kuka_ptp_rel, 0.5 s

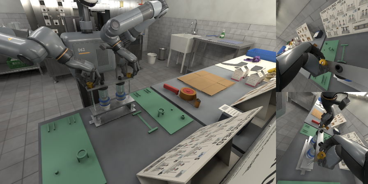R joints 128 103 -123 134 -48 48 144, 353 -104 241, -5 4 -100, 31 95 2, 25, tips 12 26 123, 25 68 124, 6 67 125, -14 42 56. L joints 130 66 -98 133 -82 96 -51, 355 107 238, 0 1 -100, -71 -70 -1, 25, tips 23 -25 123, 25 -67 125, 6 -66 125, -13 -42 57. Torso joints 585. Base. Camera 891 -209 527, -68 48 -55, 56 83 4

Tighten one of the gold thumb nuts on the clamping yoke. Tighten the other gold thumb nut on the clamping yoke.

R: PTP_REL {A1 0.06, A2 0.25, A3 0.13, A4 0.26, A5 -0.28, A6 -0.21, A7 0.51}
R: GRIP(37.5)
R: SET_thumb({thumb_x 3.9, thumb_y -6.3, thumb_z 1.2})
R: SET_index({index_x 0.2, index_y 4.5, index_z 0.8})
R: SET_middle({middle_x 0.0, middle_y 9.5, middle_z 1.1})
R: SET_ring({ring_x -0.1, ring_y -2.3, ring_z 8.5})
L: PTP_REL {A1 0.24, A2 0.24, A3 -0.06, A4 0.39, A5 -0.17, A6 -0.12, A7 -0.12}
L: GRIP(37.6)
L: SET_thumb({thumb_x -4.8, thumb_y 4.8, thumb_z 0.0})
L: SET_index({index_x 1.0, index_y -8.5, index_z 0.7})
L: SET_middle({middle_x 0.0, middle_y -5.8, middle_z 0.5})
L: SET_ring({ring_x 0.2, ring_y 1.4, ring_z 8.5})
